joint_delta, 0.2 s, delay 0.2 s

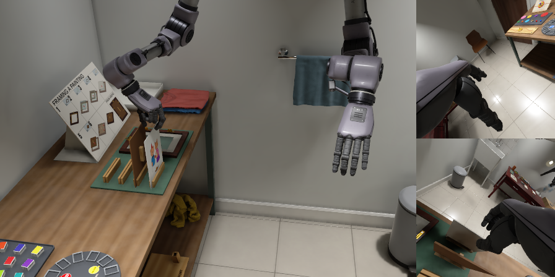R joints 7 20 86 52 -100 -100, 384 -325 236, 1 -7 -100, -22 97 -7, 31, tips 15 24 125, 23 70 125, 5 69 126, -11 40 67, -27 38 59. L joints 10 14 97 13 -71 2, 540 353 354, 0 0 -100, -100 0 0, 96, tips 15 12 123, 26 -105 124, 5 -106 125, -16 -106 122, -40 -102 103. Torso joints 781. Base. Camera 1557 470 996, -77 -38 -51, -42 91 -4

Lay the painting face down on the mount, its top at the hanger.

R501496492494506496491t500506500i499495500m500495500r500501499l500500500 L500501500501500500500 B500500500
